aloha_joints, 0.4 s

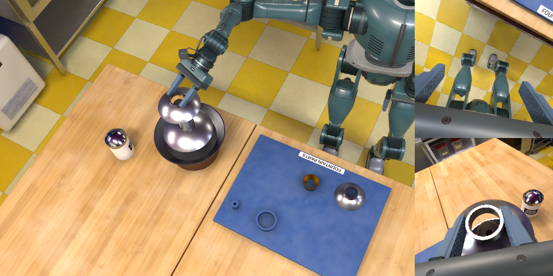R joints 118 82 -92 87 58 -66 -144, 528 -624 365, 73 -46 -50, -53 -85 0, 51. L joints 104 27 -77 113 -70 103 -91, 347 61 248, 0 0 -100, 0 -100 0, 110. Torso joints 433. Base. Camera 1182 -144 1539, -40 -26 -88, -30 94 -14
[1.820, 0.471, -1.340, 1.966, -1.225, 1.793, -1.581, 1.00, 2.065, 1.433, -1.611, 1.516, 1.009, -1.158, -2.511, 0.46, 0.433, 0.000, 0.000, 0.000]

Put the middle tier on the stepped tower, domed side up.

[1.820, 0.472, -1.340, 1.966, -1.225, 1.793, -1.581, 1.00, 2.045, 1.451, -1.619, 1.539, 0.996, -1.137, -2.489, 0.37, 0.433, 0.000, 0.000, 0.000]
